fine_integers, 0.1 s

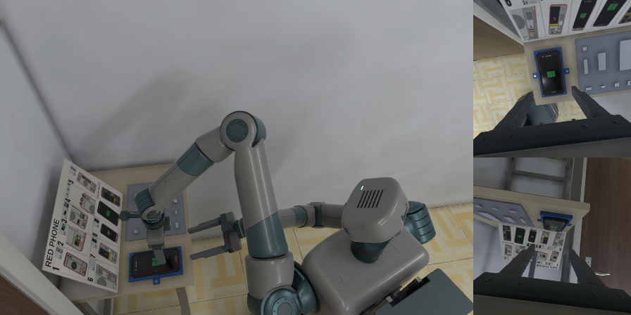R 425 313 127, 31 89 -34, -94 33 0, 88. L 459 413 145, 0 0 -100, 94 -33 0, 100. Base. Camera -98 482 1225, 55 -34 -76, -48 -87 4
42523,31267,12712,-11596,16426,8138,8800,45922,41326,14500,-25625,-18163,-1,10014,0,0,0

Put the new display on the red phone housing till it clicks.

done
